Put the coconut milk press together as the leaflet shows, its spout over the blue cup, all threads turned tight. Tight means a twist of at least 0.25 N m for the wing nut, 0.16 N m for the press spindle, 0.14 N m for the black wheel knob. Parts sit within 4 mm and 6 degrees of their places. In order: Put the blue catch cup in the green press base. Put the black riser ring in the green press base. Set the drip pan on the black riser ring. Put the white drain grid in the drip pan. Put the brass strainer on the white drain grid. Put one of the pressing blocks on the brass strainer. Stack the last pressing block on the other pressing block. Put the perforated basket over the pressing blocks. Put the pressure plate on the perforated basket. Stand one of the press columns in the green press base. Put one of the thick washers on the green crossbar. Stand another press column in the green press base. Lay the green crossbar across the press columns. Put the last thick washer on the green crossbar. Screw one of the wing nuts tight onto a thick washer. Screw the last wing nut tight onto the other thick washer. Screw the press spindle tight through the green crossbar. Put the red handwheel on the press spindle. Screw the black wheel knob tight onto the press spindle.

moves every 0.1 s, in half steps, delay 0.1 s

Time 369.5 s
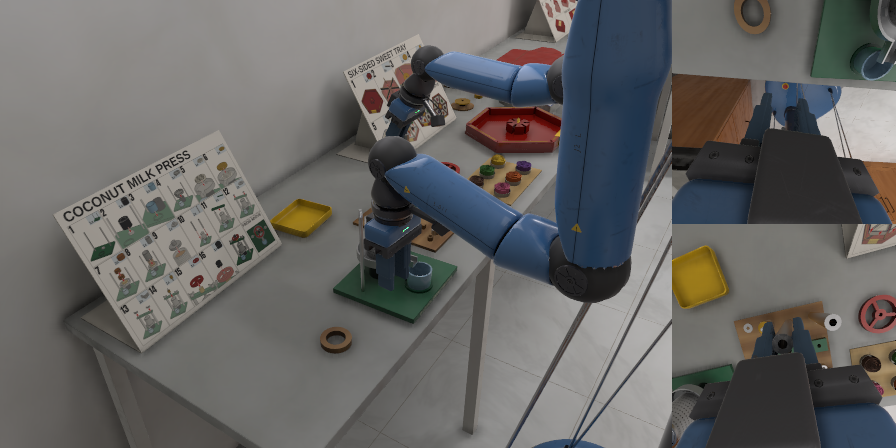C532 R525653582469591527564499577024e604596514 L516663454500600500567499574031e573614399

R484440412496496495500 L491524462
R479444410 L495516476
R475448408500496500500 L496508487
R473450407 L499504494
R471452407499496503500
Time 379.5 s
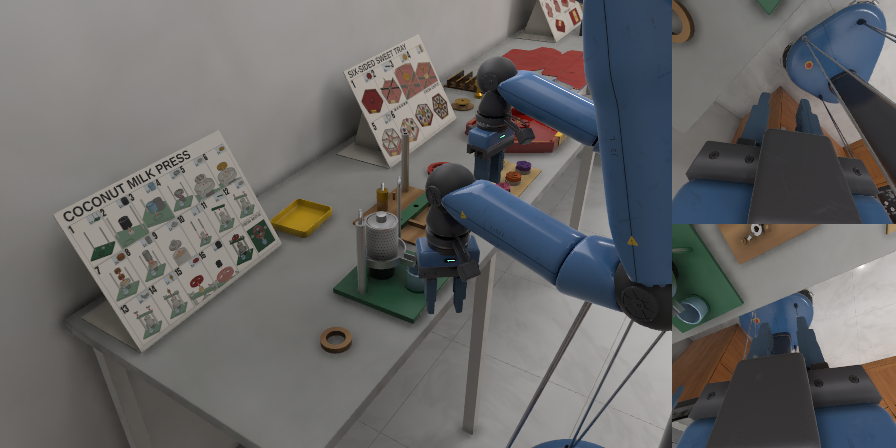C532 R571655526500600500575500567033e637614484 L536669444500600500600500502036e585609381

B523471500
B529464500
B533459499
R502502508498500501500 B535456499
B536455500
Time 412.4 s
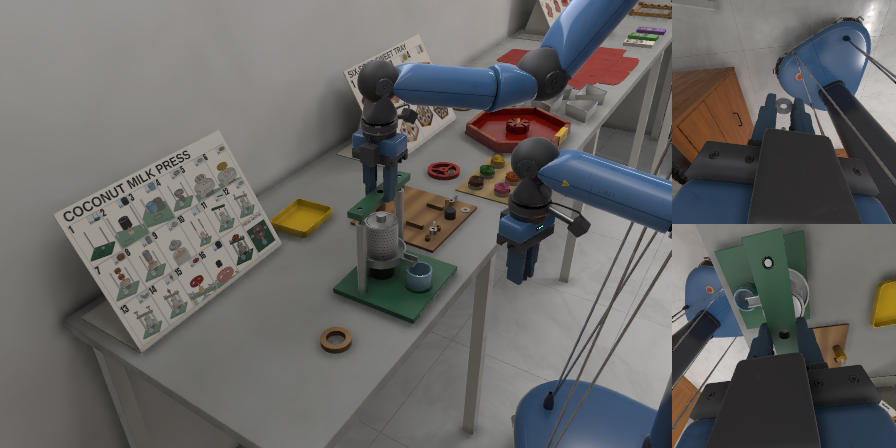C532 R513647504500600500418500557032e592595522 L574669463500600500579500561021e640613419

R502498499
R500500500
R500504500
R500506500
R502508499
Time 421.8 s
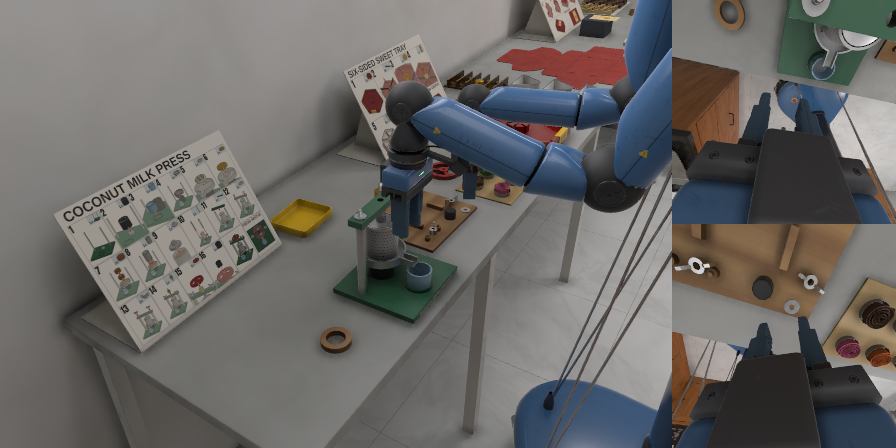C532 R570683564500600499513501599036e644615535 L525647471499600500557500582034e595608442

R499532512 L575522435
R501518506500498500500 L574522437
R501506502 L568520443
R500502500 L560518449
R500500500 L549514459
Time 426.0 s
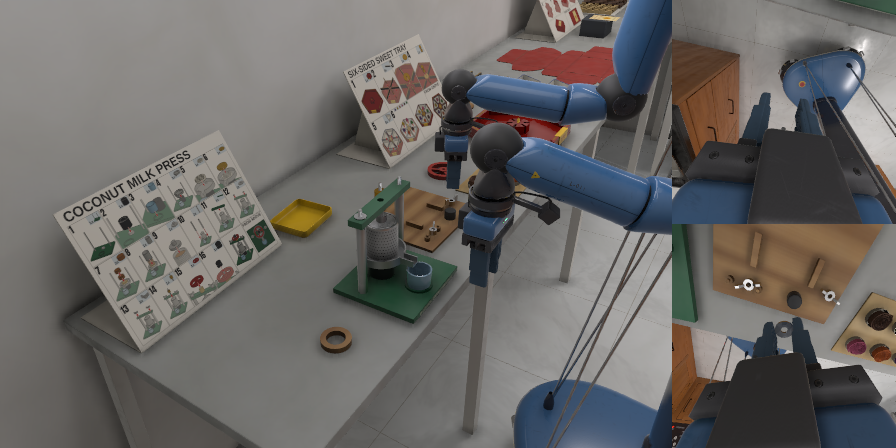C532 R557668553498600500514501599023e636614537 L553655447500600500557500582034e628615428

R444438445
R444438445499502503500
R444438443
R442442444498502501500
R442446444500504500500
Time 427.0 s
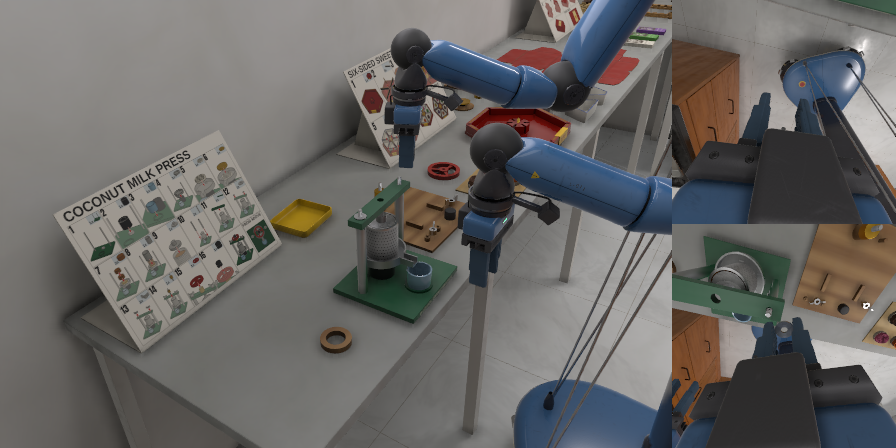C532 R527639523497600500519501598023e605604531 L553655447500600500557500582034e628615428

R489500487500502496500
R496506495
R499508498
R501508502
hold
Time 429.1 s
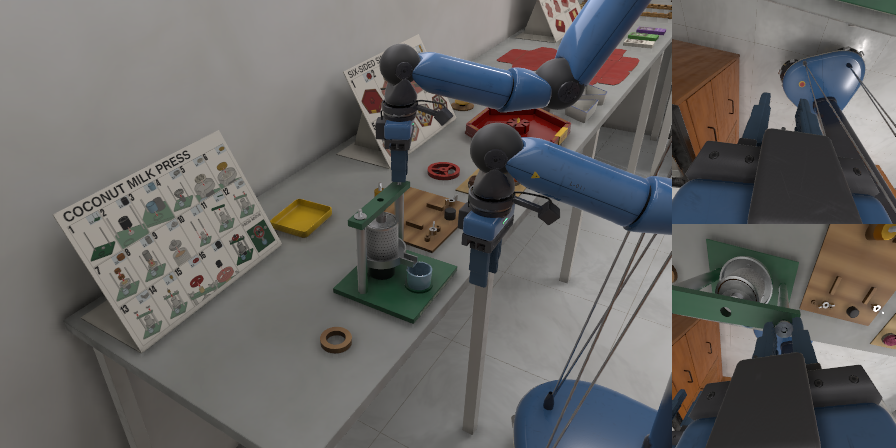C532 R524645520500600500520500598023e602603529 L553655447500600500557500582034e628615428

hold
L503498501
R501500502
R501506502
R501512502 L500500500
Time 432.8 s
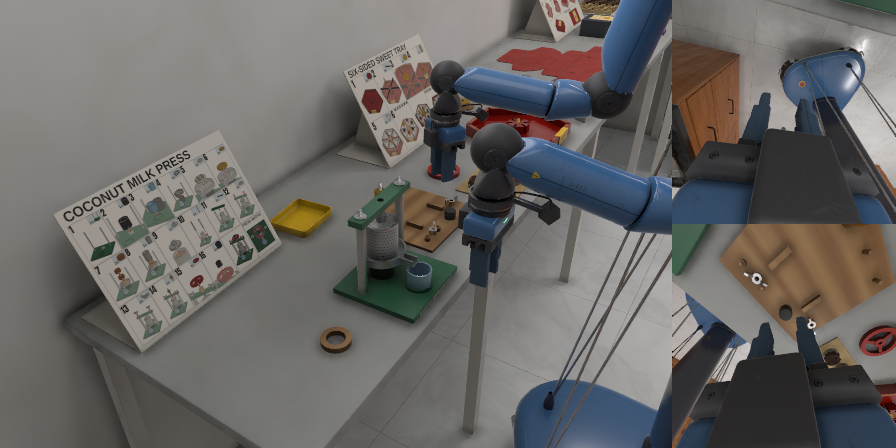C532 R554668559498600498455501590032e632613539 L553655447500600500557500582034e628615428

R532554558502476499500
R524548544502480499500
R517540530504484498500
R509528518504490498500
R504518509502494499500
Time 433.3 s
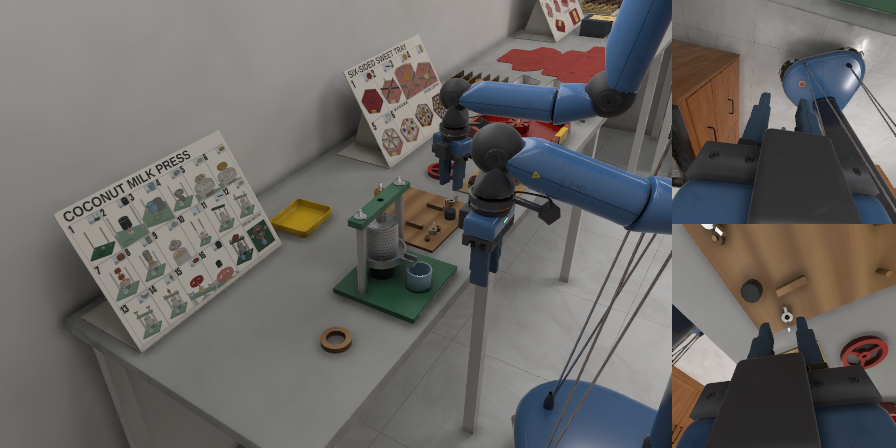C532 R561682573500600499438501578032e634614540 L553655447500600500557500582034e628615428

R502508504
hold
hold
R502512499500504500500
R501526497500508500500
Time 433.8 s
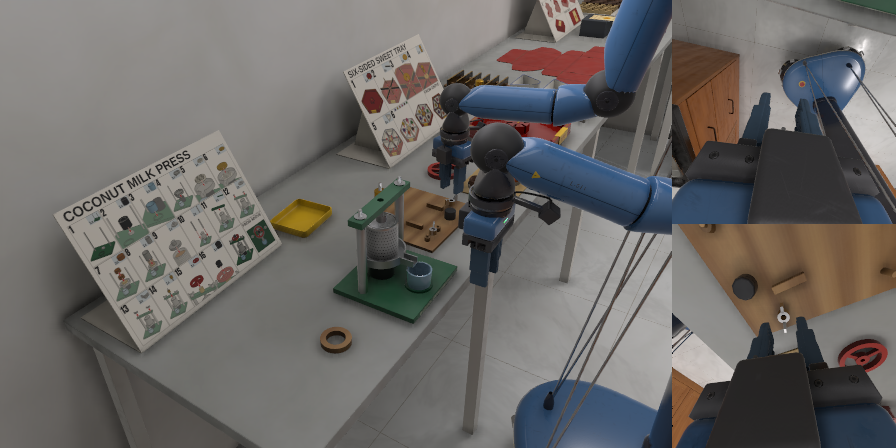C532 R562685575500600500436500576032e633614541 L553655447500600500557500582034e628615428

R499536498
R500540500500504500500
R500532500
R500518500
R500508500
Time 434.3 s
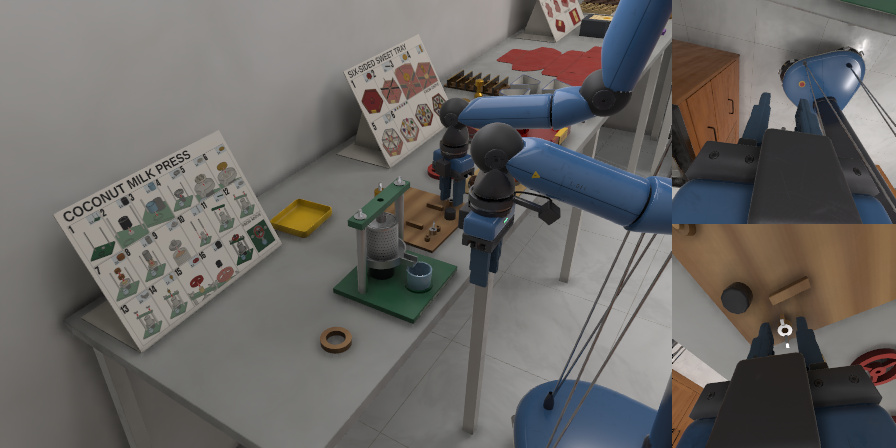C532 R562694574501600500439500579032e631613542 L553655447500600500557500582034e628615428

hold
hold
R502500499500500500476
hold
hold
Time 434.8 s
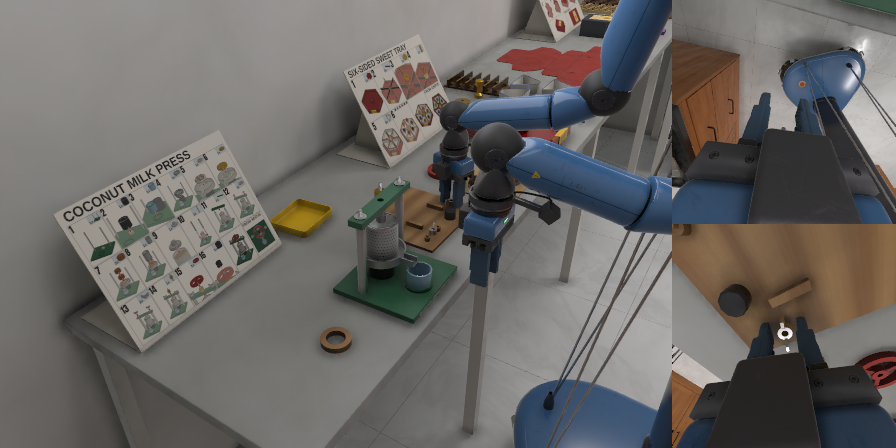C532 R562695574500600500439500579032e631613542 L553655447500600500557500582034e628615428

hold
hold
hold
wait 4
R500490500
R499480498
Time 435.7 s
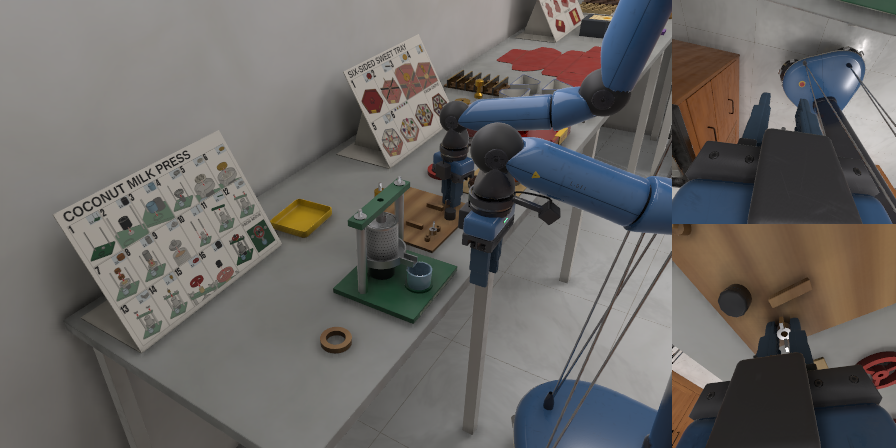C532 R562695574500600500439500579017e631613542 L553655447500600500557500582034e628615428

R494466492500492500500
R489450481500482500500
R479436466500470500500
R470430448497458499500
R463430438497454499500
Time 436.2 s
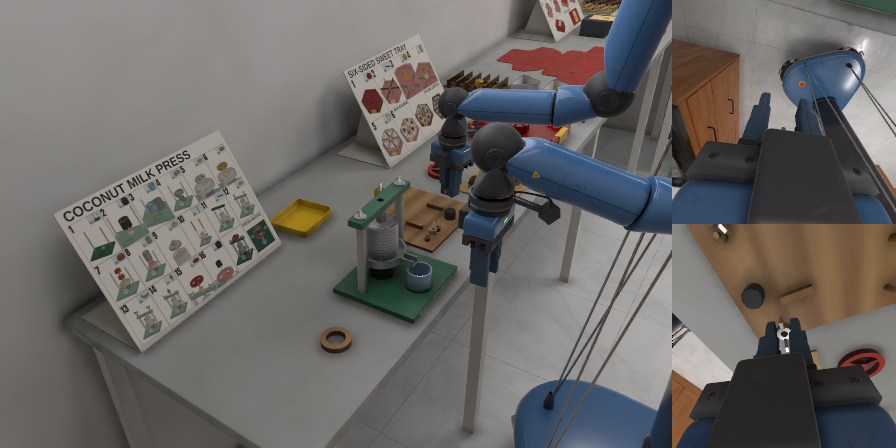C532 R560684570500600500429500571017e633614540 L553655447500600500557500582034e628615428

R460432435499454498500
R460432435499454498500
R461434432497454499500
R461436432497456499500
R461434432497456499500
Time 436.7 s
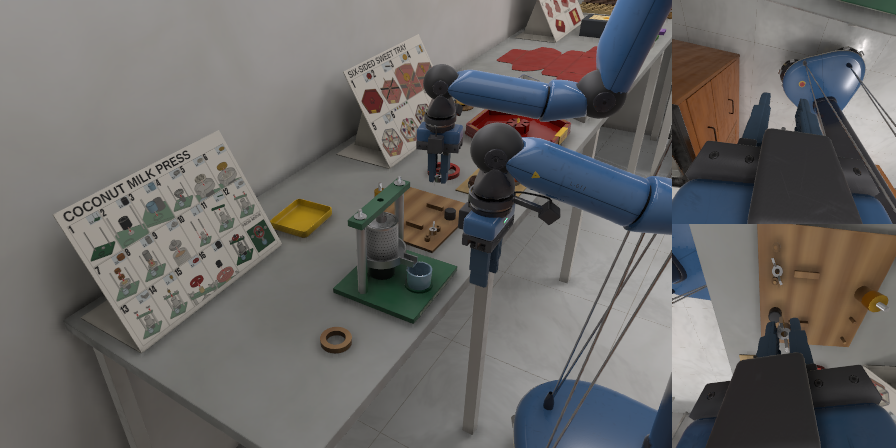C532 R549665552501600500406501533017e627612538 L553655447500600500557500582034e628615428

R461434432500454500500
R461434432500454500500
R460438431498454501500
R456442432498456501500
R454454438499460503500
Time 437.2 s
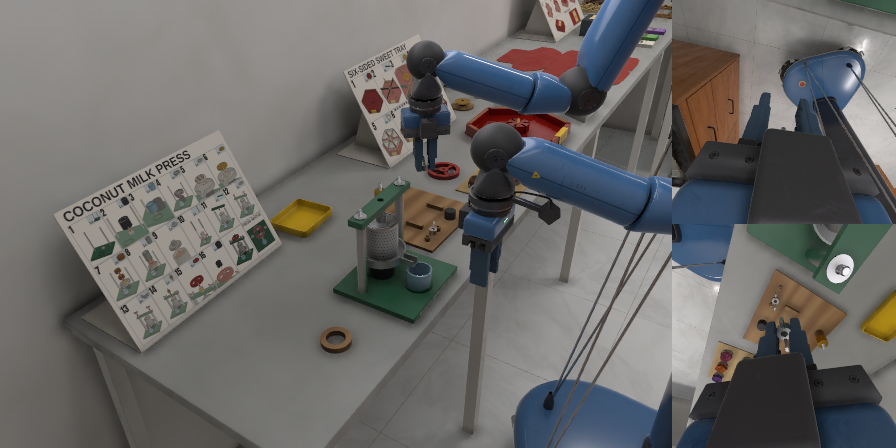C532 R538647533501600500401501490017e614609534 L553655447500600500557500582034e628615428

R455466444500466504500
R460478455500472504500
R468486466499478503500
R481494478500484500500
R490498489501490497500
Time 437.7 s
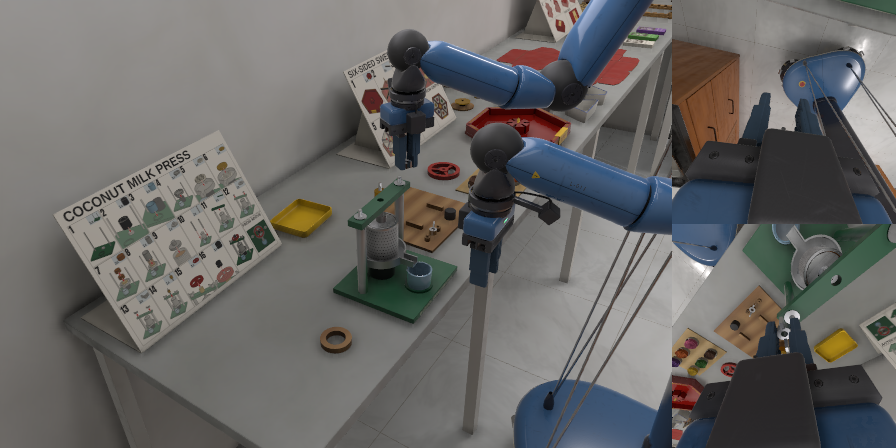C532 R527638519499600500408499460017e603603529 L553655447500600500557500582034e628615428

R498502496
R499506498500498500500
R500508500
hold
hold
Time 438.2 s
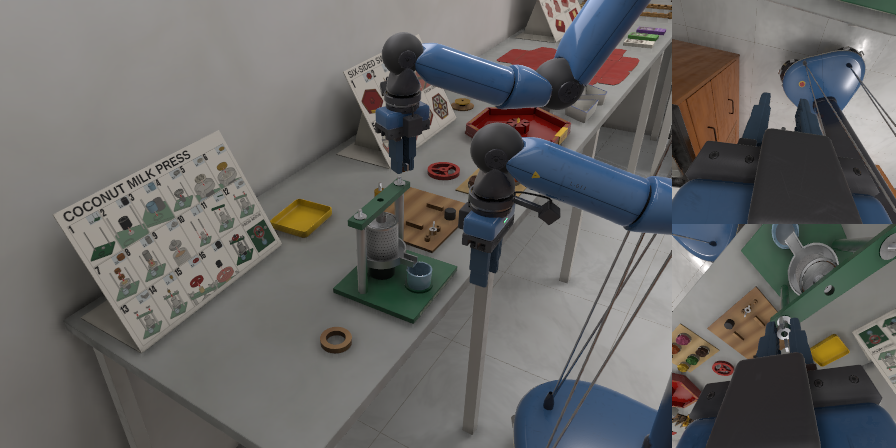C532 R526639517500600500411500455017e602603528 L553655447500600500557500582034e628615428

hold
hold
hold
R503500501
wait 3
R495506509
R492514515
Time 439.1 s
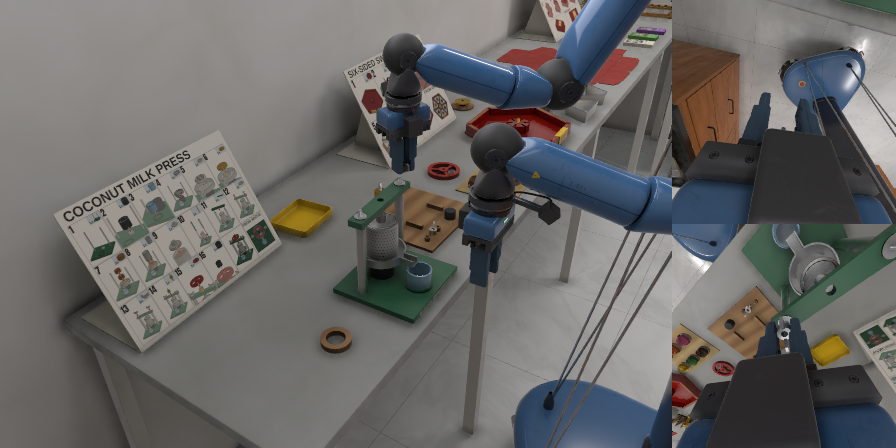C532 R526640518500600500411500455017e602603528 L553655447500600500557500582034e628615428

R493516512
R497514508
R499510503
R500508500
R500506500
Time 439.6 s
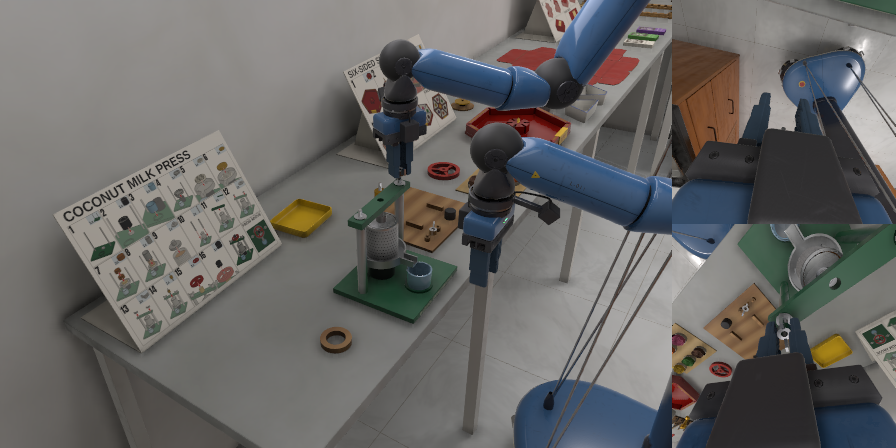C532 R524643520500600500411500455017e602603529 L553655447500600500557500582034e628615428

R500506500
R500508500
R500508500
hold
hold
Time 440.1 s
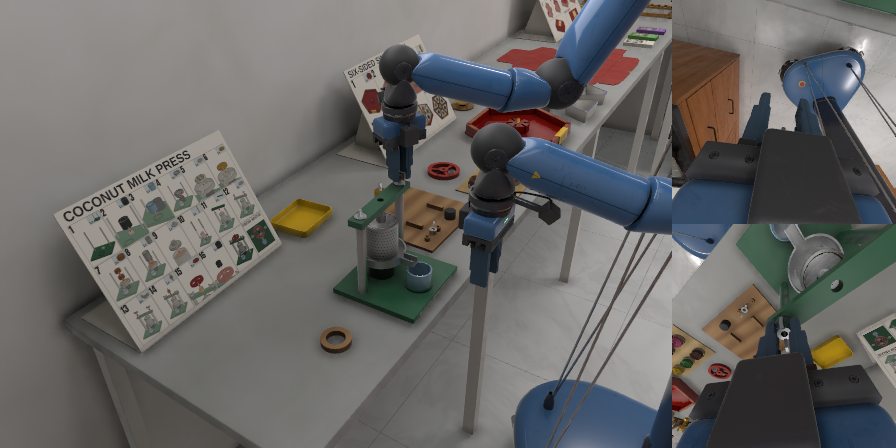C532 R524645520500600500411500455017e602603529 L553655447500600500557500582034e628615428

hold
R503504501
R503506501500508500500
R500504500500548500500
R500502500500592500500
R501500502501610502500
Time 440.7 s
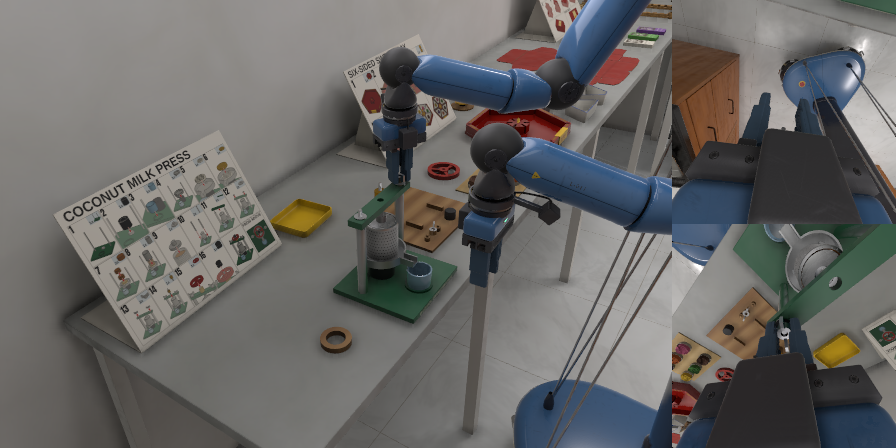C532 R524646520500600500405500470017e602603529 L553655447500600500557500582034e628615428

R501500502500614500500
R501500502500614500500
R501500502500614500500
R501500502500614500500
R501500502501614502500
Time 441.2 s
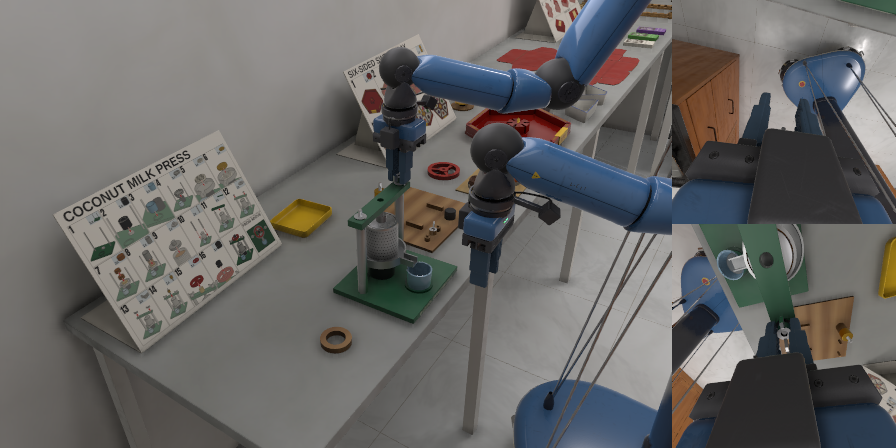C532 R524646520500600500428500569017e602603529 L553655447500600500557500582034e628615428

R501500502501614502500
R501500502500616500500
R501500502500616500500
R501500502500614500500
R501500502500614500500
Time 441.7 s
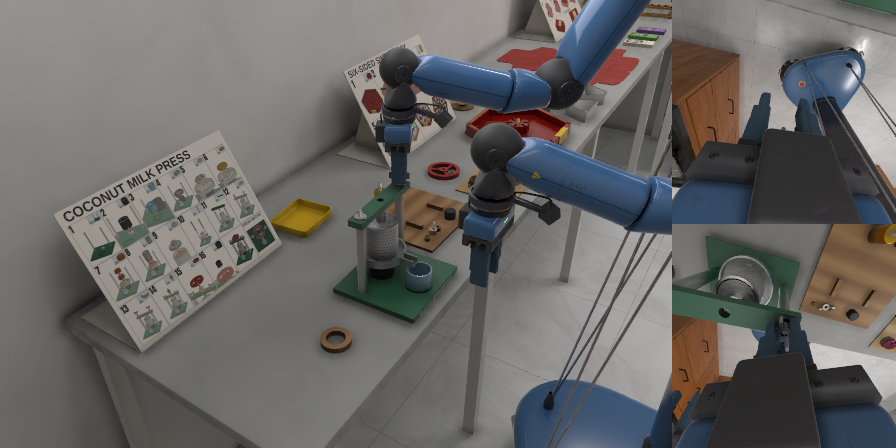C532 R524647520500600500528500596017e602603529 L553655447500600500557500582034e628615428

R501500502500614500500
R501500502500614500500
R501500502500614500500
R501498502500614500500
R501498502500614500500
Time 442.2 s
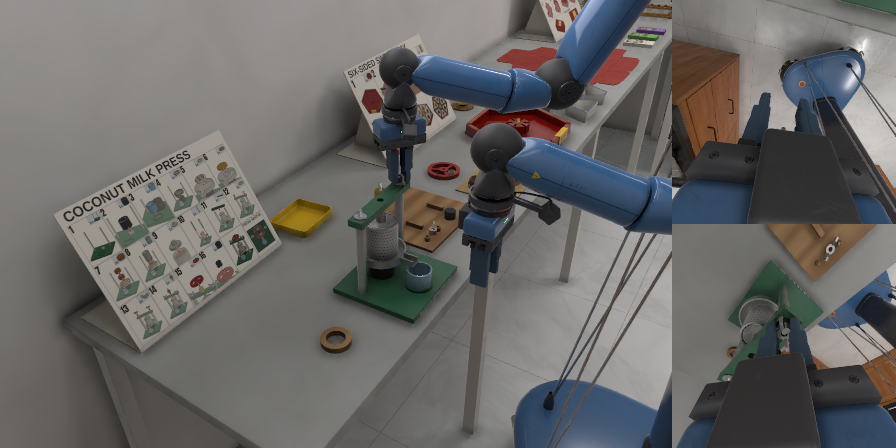C532 R524647520500600500598500520017e602603529 L553655447500600500557500582034e628615428

R501498502500614500500
R501498502500616500500
R501498502500616500500
R501498502500608500533
R501498502500576500500
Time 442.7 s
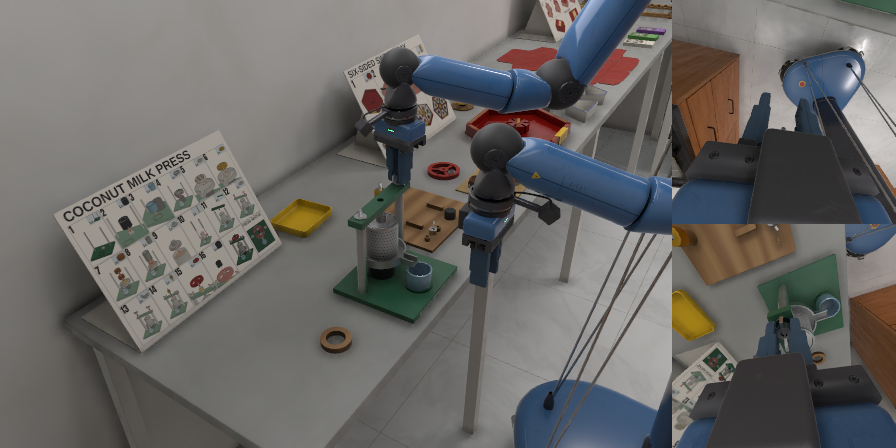C532 R524647520500600500563500422017e602603529 L553655447500600500557500582034e628615428

R501498502500542500500
hold
R502500499500504500500
hold
R499500498
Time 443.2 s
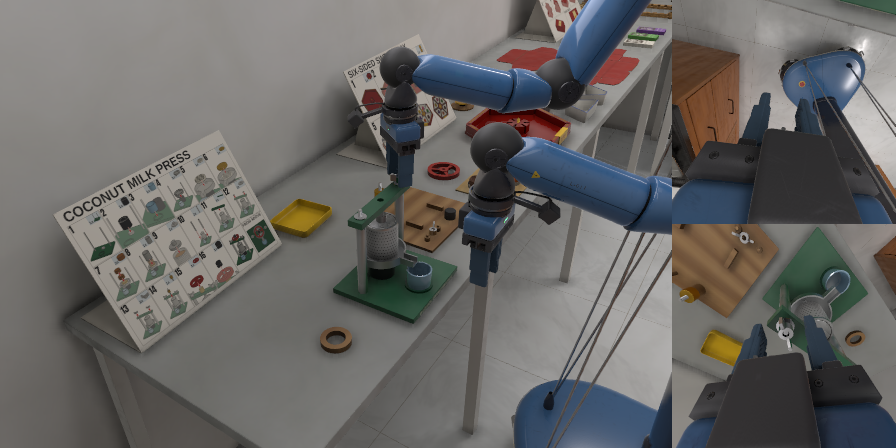C532 R524647520500600500529500404050e602603529 L553655447500600500557500582034e628615428

hold
hold
hold
R500498500500450500500
R500498500500400500500
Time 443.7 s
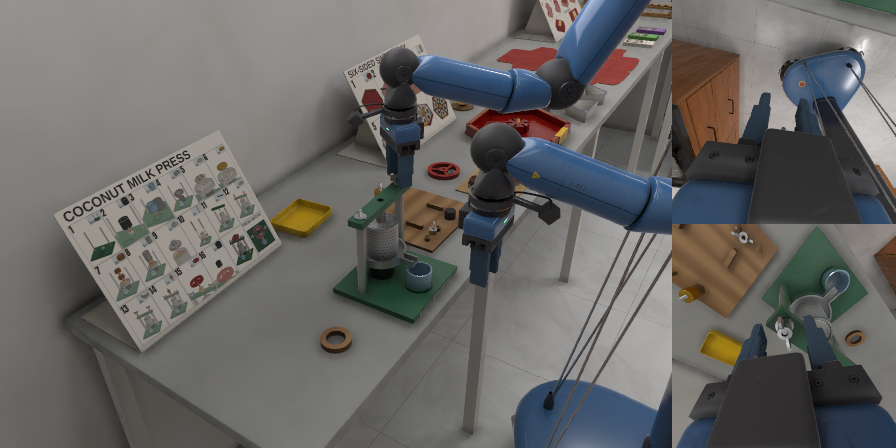C532 R524647520500600500534500406050e602603529 L553655447500600500557500582034e628615428

R502500499500384500500
R502500499500384500500
R500500500500382500500
R500500500500382500500
R501500502500382500500
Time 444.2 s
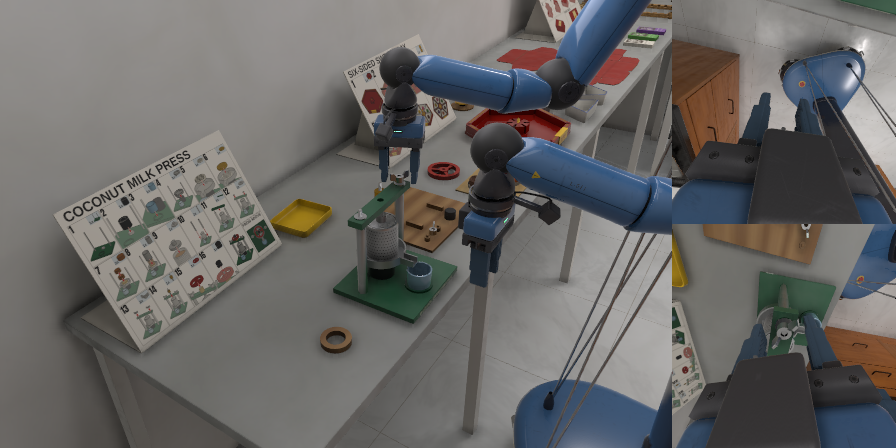C532 R524647520500600500599500488050e602603529 L553655447500600500557500582034e628615428

R501500502500382500500
R500498500500382500500
R500498500500382500500
R500500500500382500500
R500500500500384500500
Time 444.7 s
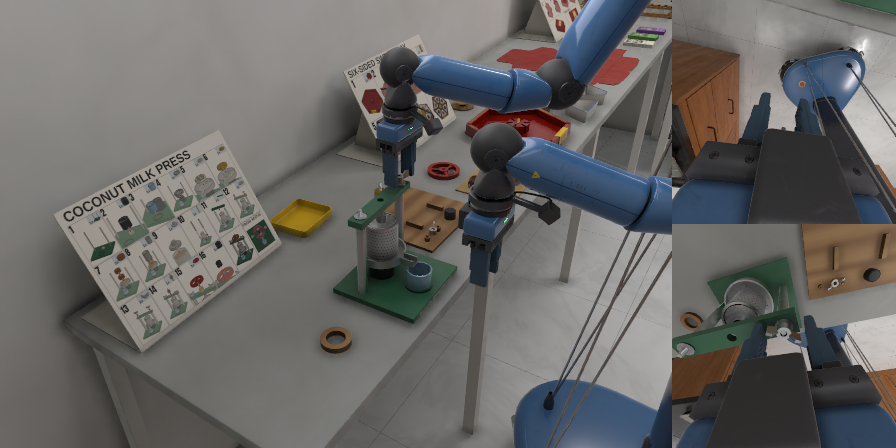C532 R524646520500600500554500584050e602603529 L553655447500600500557500582034e628615428

R502500499500384500500
R502498499500382500500
R500500500500382500500
R500500500500382500500
R500500500500382500500
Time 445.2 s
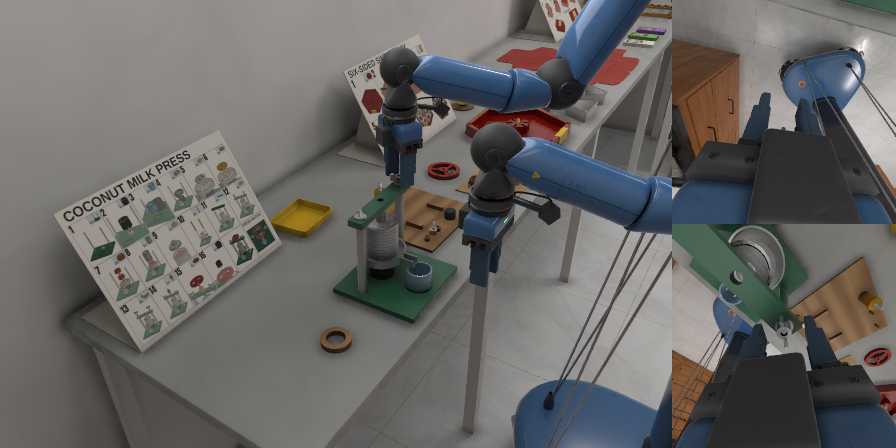C532 R524647520500600500448500585050e602603529 L553655447500600500557500582034e628615428

R500498500500382500500
R500498500501384502500
R500500500501384502500
R502500499500382500500
R500500500500382500500
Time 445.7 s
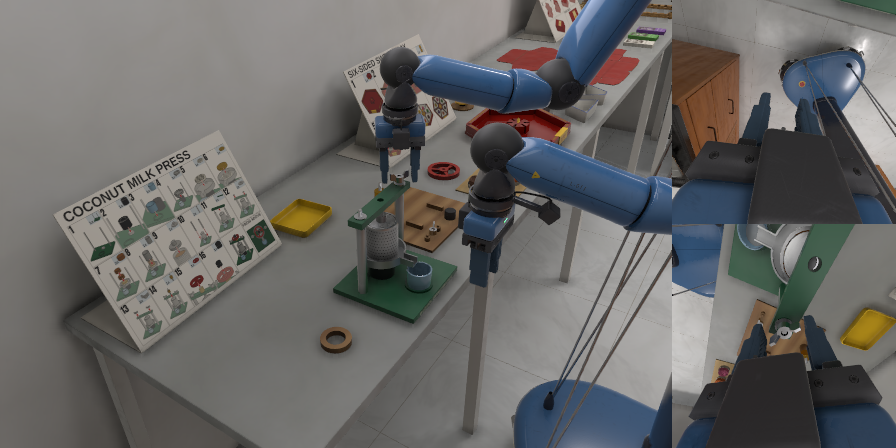C532 R524647520500600500401500490050e602603529 L553655447500600500557500582034e628615428

R500500500500382500500
R500498500500382500500
R500498500500382500500
R500500500501390502460
R500500500501422502460
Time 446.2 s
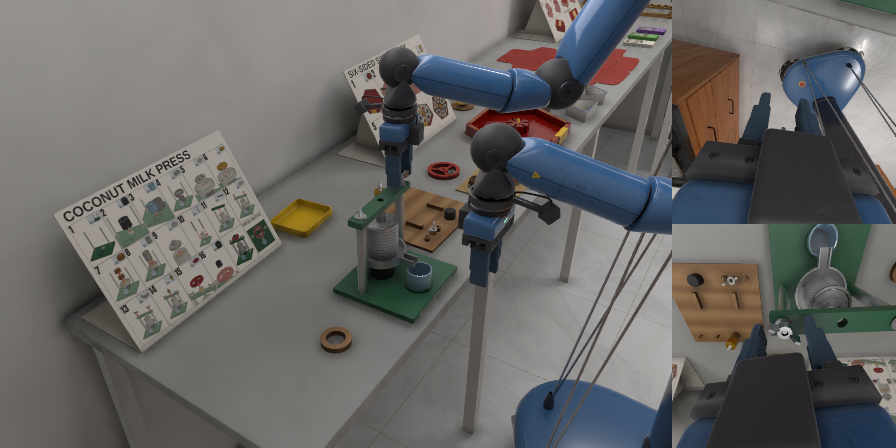C532 R524646520500600500466500406050e602603529 L553655447500600500557500582034e628615428

R502500499500458500460
R502500499500484500464
R500500500500496500500
hold
hold
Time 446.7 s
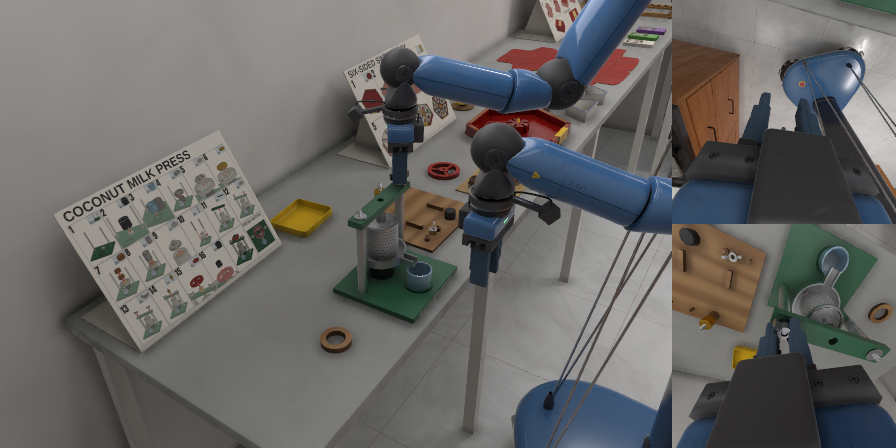C532 R524647520500600500494500400016e602603529 L553655447500600500557500582034e628615428

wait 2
R501500502500550500500
R501500502500600500500
R501500502500616500500
R501500502500618500500
R501500502500618500500
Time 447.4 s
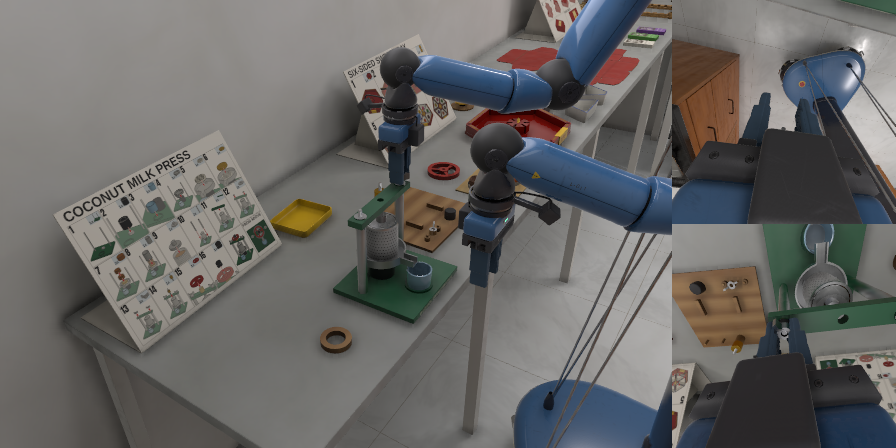C532 R524647520500600500439500421016e603603529 L553655447500600500557500582034e628615428

R501500502500618500500
R501500502500618500500
R501500502500616500500
R501500502500618500500
R501500502500618500500
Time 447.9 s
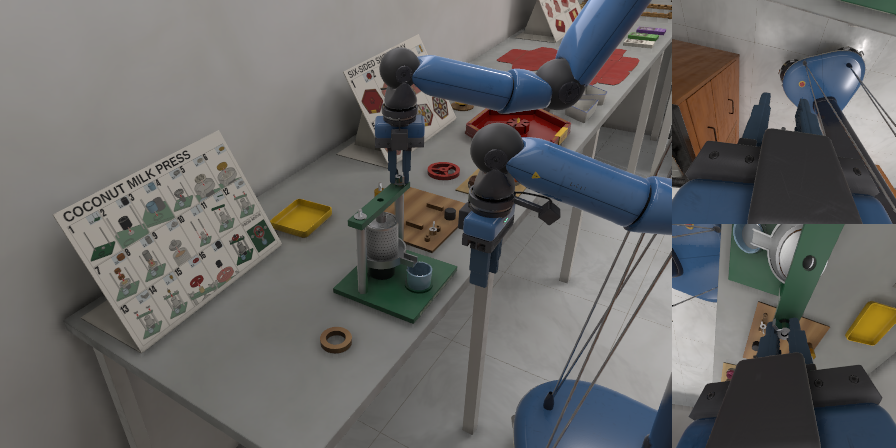C532 R524647520500600500402500520016e602603529 L553655447500600500557500582034e628615428

R501500502500618500500
R501500502500618500500
R501500502500618500500
R501500502500618500500
R503500501500618500500
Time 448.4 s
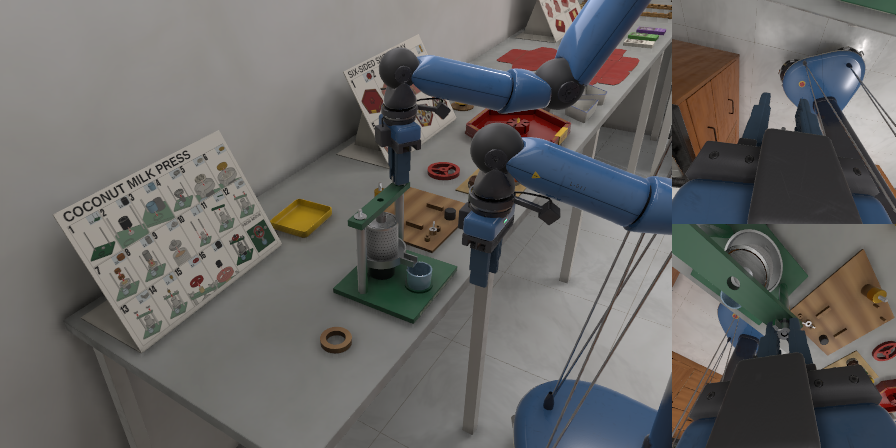C532 R524647520500600500476500597016e602603529 L553655447500600500557500582034e628615428

R503500501500618500500
R503500501500618500500
R503500501500618500500
R503500501500618500500
R503500501500616500500
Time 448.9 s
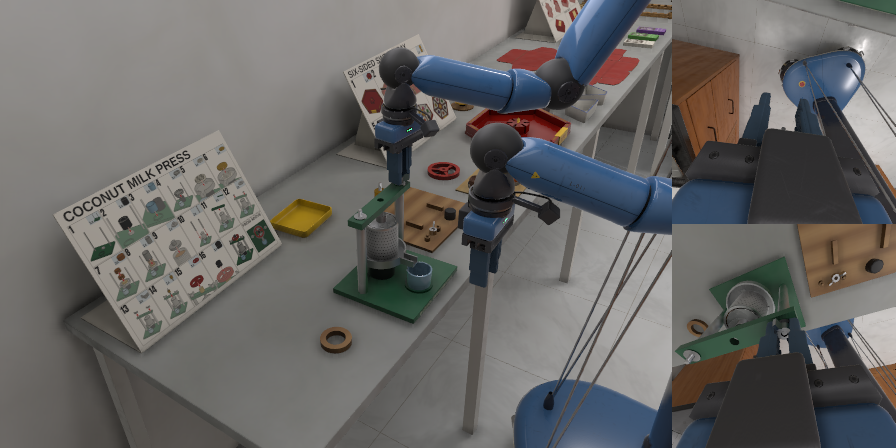C532 R524647520500600500577500564016e602603529 L553655447500600500557500582034e628615428

R503500501500618500500
R501500502500618500500
R501500502500618500500
R500500500500618500500
R500500500500618500500
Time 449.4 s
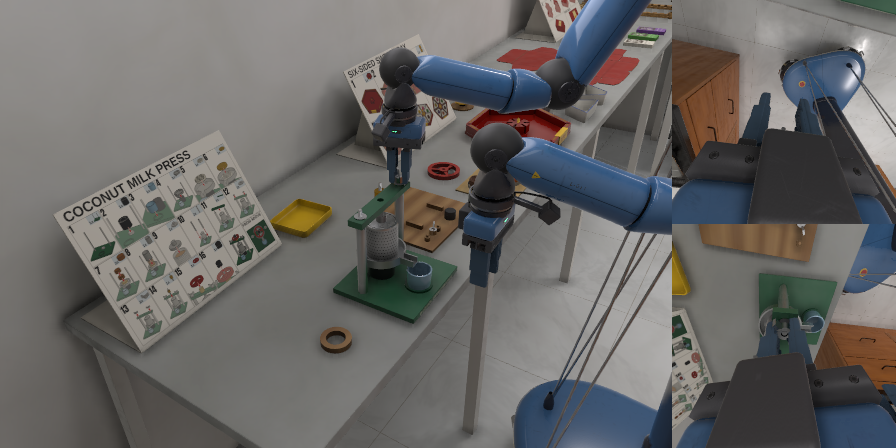C532 R524647520500600500591500459016e602603529 L553655447500600500557500582034e628615428

R500500500500610500534
R501500502500578500500
R501500502500542500500
R501500502500518500500
hold
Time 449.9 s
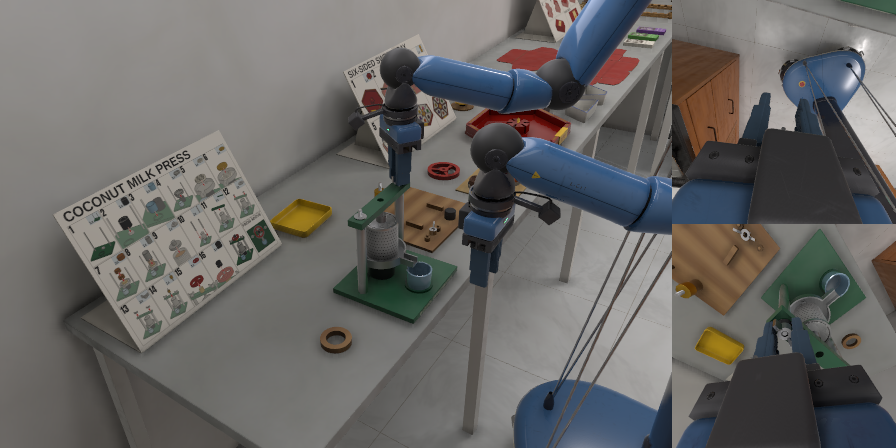C532 R524647520500600500531500405029e603603529 L553655447500600500557500582034e628615428

hold
hold
hold
hold
R500498500500450500500
R500498500502400499500
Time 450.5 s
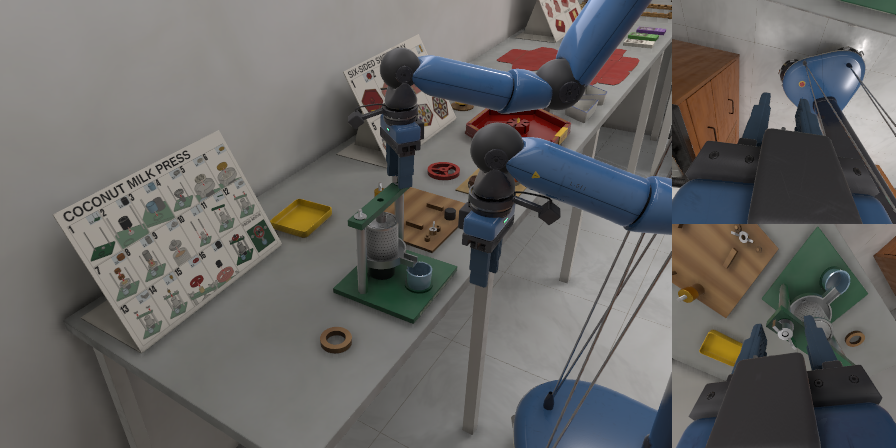C532 R524647520500600500534500406050e603603529 L553655447500600500557500582034e628615428

R500500500500384500500
R502500499500384500500
R502500499500384500500
R500500500500382500500
R500500500500382500500
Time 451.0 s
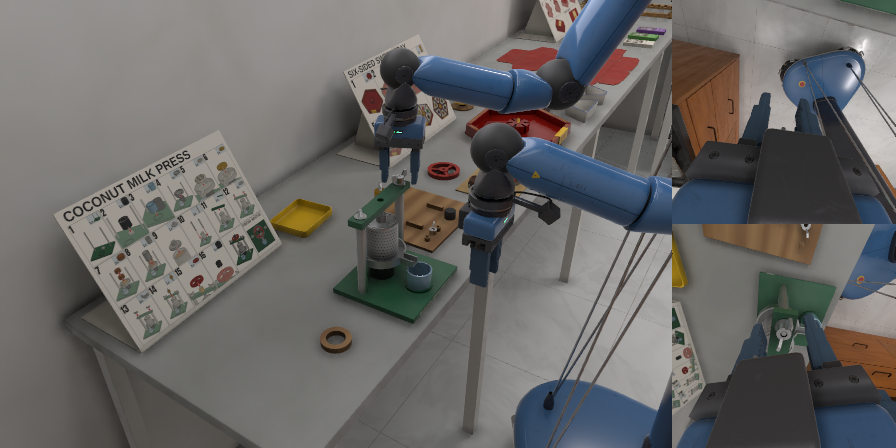C532 R524647520500600500599500488050e603603529 L553655447500600500557500582034e628615428

R500498500500382500500
R500498500500382500500
R500500500500384500500
R500500500500384500500
R500500500500382500500
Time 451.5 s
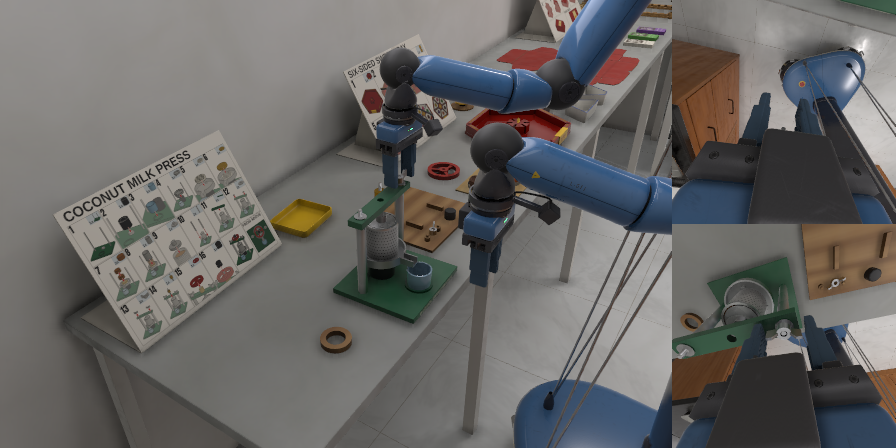C532 R524647520500600500554500584050e602603529 L553655447500600500557500582034e628615428

R500498500500382500500
R500498500500382500500
R500500500500382500500
R502500499500382500500
R502500499500382500500
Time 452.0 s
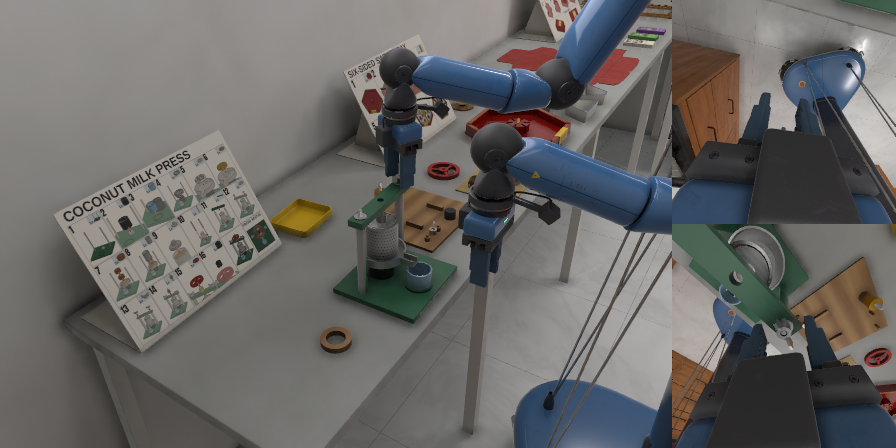C532 R524647520500600500448500585050e602603529 L553655447500600500557500582034e628615428

R500500500500382500500
R500500500501384502500
R500498500501384502500
R500500500500382500500
R500500500500382500500
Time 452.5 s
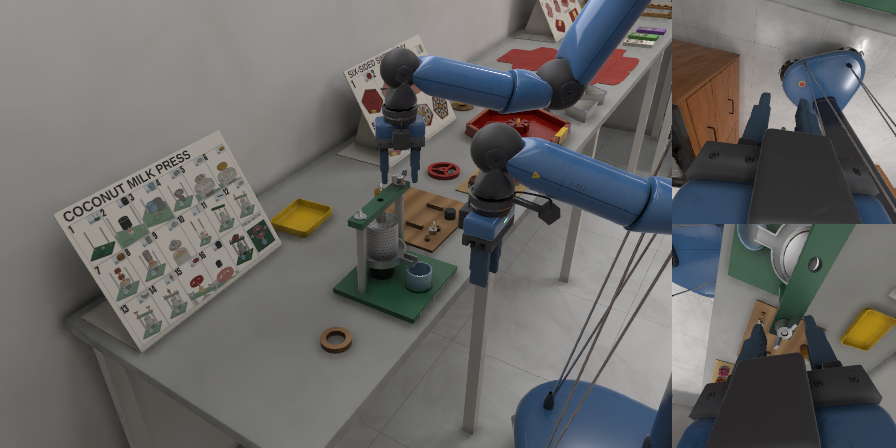C532 R524647520500600500400500490050e603603529 L553655447500600500557500582034e628615428

R500500500500384500500
R502498499500382500500
R502498499500382500500
R500500500501390502460
R501500502501422502460
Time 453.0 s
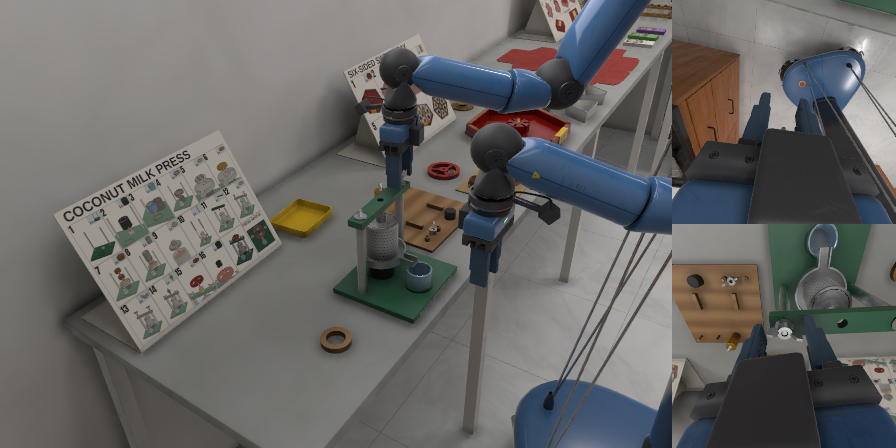C532 R524647520500600500465500406050e602603529 L553655447500600500557500582034e628615428

R501500502500458500460
R500500500500482500462
hold
hold
hold
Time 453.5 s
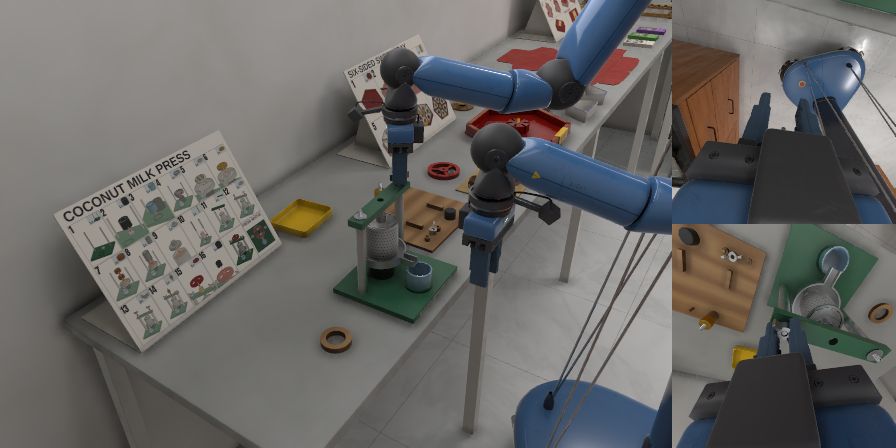C532 R524647520499600500494500400016e603603529 L553655447500600500557500582034e628615428

hold
R501500502500550500500
R501500502500600500500
R501500502500616500500
R501500502500618500500
R501500502500618500500
